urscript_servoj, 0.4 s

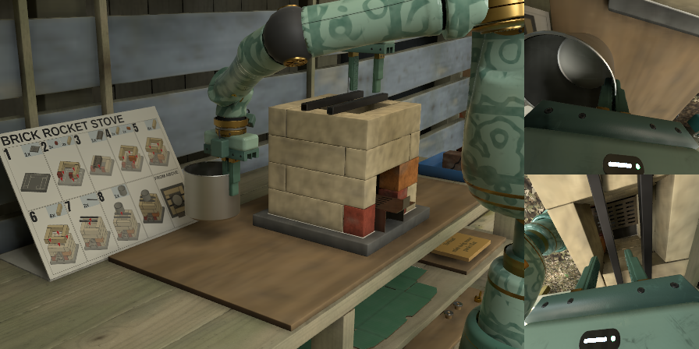R joints 107 15 -102 101 -107 94 -35, 403 -12 332, 0 0 -100, 100 1 0, 46. L joints 82 32 -107 64 -111 77 -79, 552 266 133, 1 0 -100, -100 0 -1, 3. Torso joints 425. Base. Camera -297 1232 528, 60 -75 -27, -78 -62 0
servoj([1.8607, 0.2563, -1.7860, 1.7666, -1.8721, 1.6430, -0.6027]) # right
rq_move(149) # right
servoj([1.4347, 0.5544, -1.8689, 1.1096, -1.9312, 1.3373, -1.3706]) # left
rq_move(249) # left
set_torso([0.425])
set_base([0.000, 0.000, 0.0000])

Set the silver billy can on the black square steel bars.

servoj([1.9148, 0.5016, -1.8097, 1.9892, -1.8749, 1.6502, -0.6341]) # right
servoj([1.6451, 0.6858, -1.8860, 1.4432, -1.9629, 1.5060, -1.2625]) # left
rq_move(254) # left
